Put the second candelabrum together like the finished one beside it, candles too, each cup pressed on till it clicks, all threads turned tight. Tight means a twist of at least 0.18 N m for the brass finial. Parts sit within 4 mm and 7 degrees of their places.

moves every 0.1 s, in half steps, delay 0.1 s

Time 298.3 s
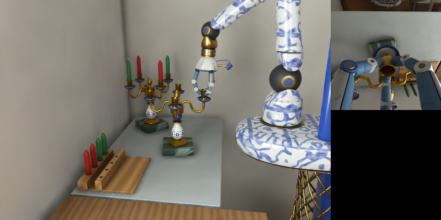C518 R540585562491599493435489425020t500485645i515511645m484510645e605481530

R497514499
hold
hold
R500514500
R502516499
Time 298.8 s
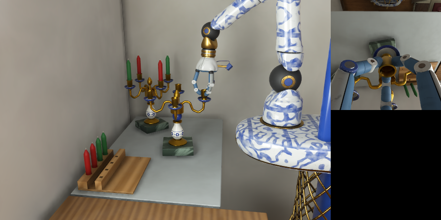C518 R540585562491599493435489425019t500485645i515511645m484511646e605481530

R501518497
R501520497
hold
R499518498501500497500
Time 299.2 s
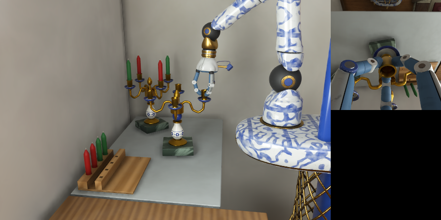C518 R541586562491599493435489425019t500485644i515512645m483511646e605481530

hold
hold
hold
R499504498500500496500
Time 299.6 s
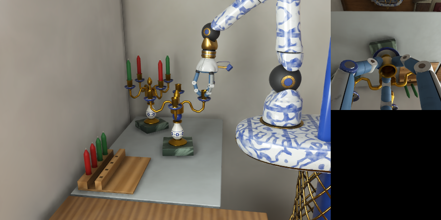C518 R540586562491599494435490425019t500485644i515512645m483511646e605481530

R496494498498500492500
R495492499497500490500
R495492499498500492500
R497494499
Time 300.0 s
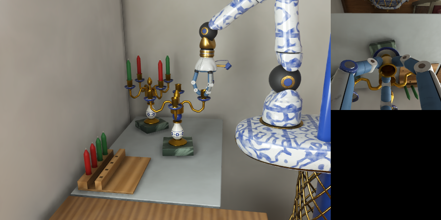C518 R540585562496600493434492425020t500485644i515512645m483510646e603481530

hold
hold
hold
R504504500500500504500t500521487i472482480m530483480
